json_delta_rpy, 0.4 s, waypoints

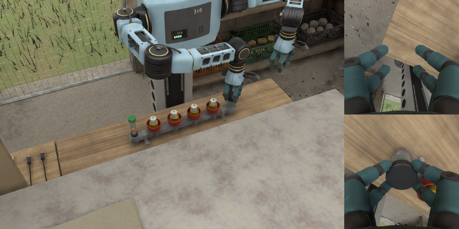R 350 97 894, 0 0 -100, 69 -73 0, 26, tips 19 -21 130, 19 22 130, -19 23 130, -19 -23 130. L 313 334 951, 0 0 -100, 44 -90 0, 39, tips 19 28 131, 19 -27 131, -19 -27 131, -19 27 131. Base. Camera 1196 -472 1783, -67 24 -70, 37 93 -3

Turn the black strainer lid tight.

{"right": {"position": {"x": -0.5, "y": -0.7, "z": 0.3}, "rotation": {"roll": 0.2, "pitch": 0.3, "yaw": -62.0}, "grip": 0.11, "thumb": {"thumb_x": -0.9, "thumb_y": 21.8, "thumb_z": -9.8}, "index": {"index_x": 0.0, "index_y": -34.7, "index_z": -18.8}, "middle": {"middle_x": 0.0, "middle_y": -35.7, "middle_z": -19.8}, "ring": {"ring_x": 0.0, "ring_y": 36.8, "ring_z": -19.9}}, "left": {"position": {"x": 0.0, "y": -0.2, "z": 0.1}, "grip": 0.34, "index": {"index_x": 0.0, "index_y": 0.2, "index_z": 0.0}, "middle": {"middle_x": 0.0, "middle_y": -0.2, "middle_z": 0.3}, "ring": {"ring_x": 0.0, "ring_y": 0.3, "ring_z": 0.0}}, "base": {"forward": 0.0, "left": -0.2, "turn_left": 0.0}}
